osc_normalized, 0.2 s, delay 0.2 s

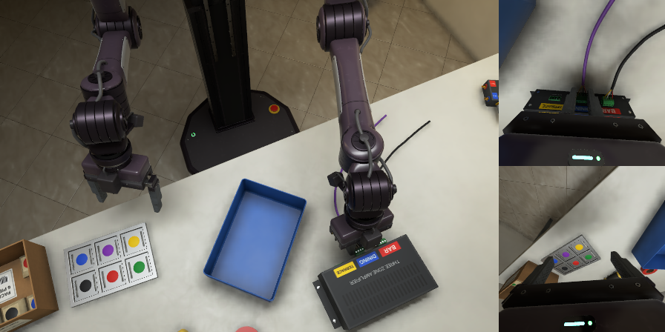R 422 -331 121, 29 -17 -94, 50 87 0, 110. L 650 90 29, 28 1 -96, -6 100 0, 20. Camera 731 -145 804, -40 9 -91, 32 94 -4

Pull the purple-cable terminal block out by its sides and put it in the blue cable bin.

[-0.004, -0.001, -0.001, 0.000, -0.004, 0.001, -1.00, -0.019, 0.000, -0.002, 0.000, 0.000, 0.000, 1.00]
